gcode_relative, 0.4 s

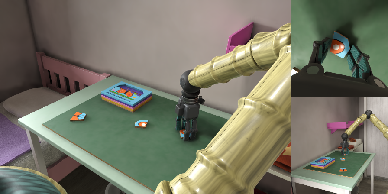R 651 -431 30, 0 0 -100, -96 -28 0, 63. Camera -114 -228 619, 87 -4 -49, -3 -100 2

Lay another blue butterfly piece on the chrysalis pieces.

G91 G1 X-0.6 Y0.0 Z-0.3 A0.0 B0.0 C0.0 S49.6
